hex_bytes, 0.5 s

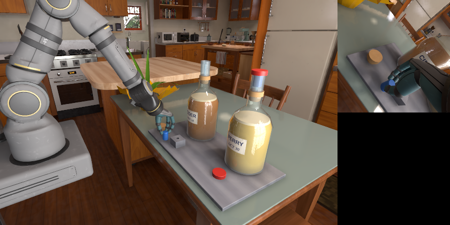R -19 368 681, 0 100 0, 78 0 63, 15, tips 13 24 104, 18 50 105, 3 53 105. Base. Camera 423, 0 39 92, 100 1 0

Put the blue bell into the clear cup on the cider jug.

7A584E3957F980B8AEFE7800800800800800800800800800800800800
